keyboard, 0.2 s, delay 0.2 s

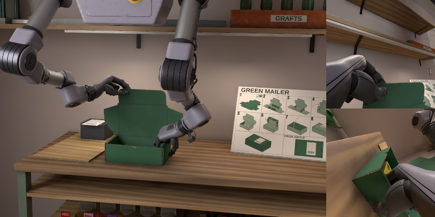R 19 459 1590, -5 89 45, -98 -13 15, 19, tips 15 30 124, 22 64 126, 5 64 126, -11 41 63, -27 37 60. L -140 233 1667, 89 40 24, -14 73 -67, 0, tips 17 -43 123, 21 -59 126, 5 -52 124, -12 -41 59, -27 -37 54. Base. Camera 495, 0 18 98, 100 -2 0

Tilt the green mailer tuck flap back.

L> a2 f6 s6 i11 l2 thumb -1 1 0 index 0 1 0
